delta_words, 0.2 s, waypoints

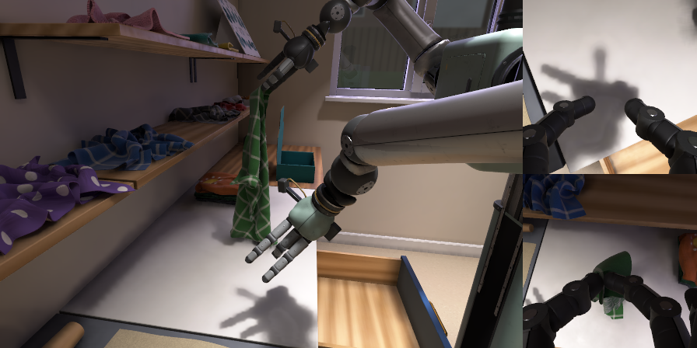R 14 36 842, -71 71 0, -1 -1 100, 0, tips 0 -15 143, 23 89 140, 0 2 146, -23 78 145. L 58 357 568, -44 84 32, 59 0 81, 26, tips 0 23 145, 23 -103 129, 0 -21 147, -23 -100 131. Base. Camera 1268, 1 32 95, 100 -2 0

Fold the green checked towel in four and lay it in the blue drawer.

R right 4 down 20 near 12 ccw 5 tipright 3t500529484i500501500m500459463r500501499 L left 5 near 5 tipnear 1 ccw 2 open 1t500500500i500500500m500500500r500497498 B500500500
